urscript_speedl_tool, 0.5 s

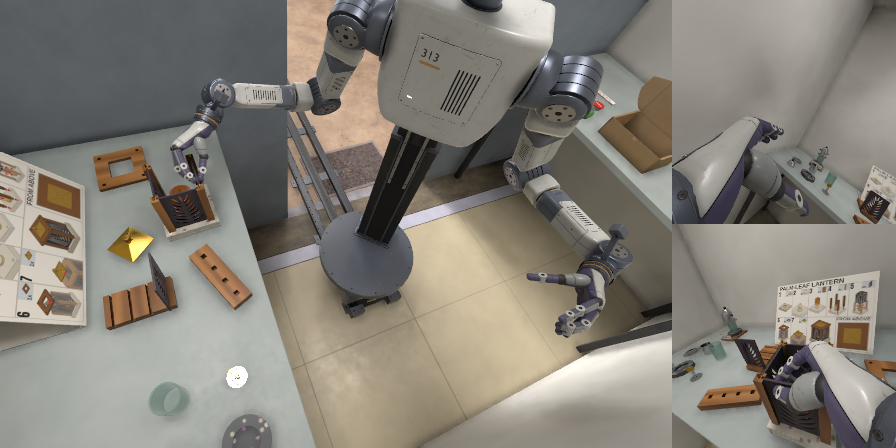R -269 693 533, 26 64 -72, -88 -16 -45, 0, tips 16 39 124, 21 55 126, 4 53 125, -13 51 122, -27 52 109. L 505 598 221, -98 19 -6, 2 40 92, 96, tips 15 12 123, 21 -106 124, 4 -106 125, -13 -107 122, -28 -104 102. Base. Camera 855, 10 85 52, 99 -12 0

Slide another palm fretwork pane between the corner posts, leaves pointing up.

speedl(in_tool([0.001, 0.000, -0.001, 0.00, 0.00, 0.00]), a=5) # right
rq_move(213) # right
set_thumb([-0.002, -0.021, 0.002]) # right
set_index([0.000, 0.021, 0.002]) # right
set_middle([0.000, 0.019, 0.002]) # right
set_ring([0.000, 0.026, 0.000]) # right
set_little([0.000, 0.020, 0.000]) # right
speedl(in_tool([0.000, 0.000, 0.000, 0.00, 0.00, 0.00]), a=5) # left
rq_move(0) # left
set_thumb([0.000, 0.000, 0.000]) # left
set_index([0.000, 0.000, 0.000]) # left
set_middle([0.000, 0.000, 0.000]) # left
set_ring([0.000, 0.000, 0.000]) # left
set_little([0.000, 0.000, 0.000]) # left
set_base([0.000, 0.000, 0.000])
